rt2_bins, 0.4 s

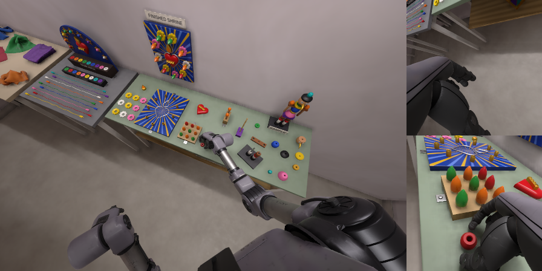R 500 -180 17, -4 37 -93, 100 0 -5, 25, tips 15 19 124, 23 74 125, 5 43 74, -11 40 66, -27 38 59. L 276 329 225, -34 28 -90, -93 1 36, 96, tips 15 12 123, 26 -105 124, 5 -106 125, -16 -106 122, -40 -102 103. Base. Head -28 66. Camera 212 -28 887, 36 -19 -91, -47 -88 0

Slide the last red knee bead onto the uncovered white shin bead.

0 128 128 127 128 128 128 187 128 128 128 128 128 128 128 128 128 128 128 128 128 128 128 128 128 128 128 128 128 0 128 128 128 128 128 128 128 128 128 128 128 128 128 128 128 128 128 128 128 128
